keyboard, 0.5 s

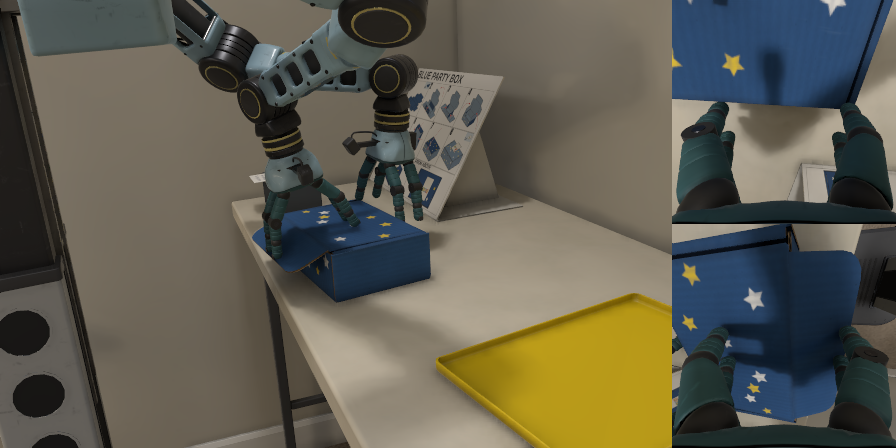R -65 308 951, 19 98 7, -92 20 -34, 112, tips 18 -66 131, 19 66 131, -19 66 131, -19 -66 131. L 65 310 1083, -10 99 7, -48 -11 87, 112, tips 18 67 131, 19 -66 131, -19 -66 131, -19 66 131. Base. Camera 389, -3 30 95, 100 9 0

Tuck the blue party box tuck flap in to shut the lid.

R> a4 f13 i4 l11 L> thumb 1 -1 0
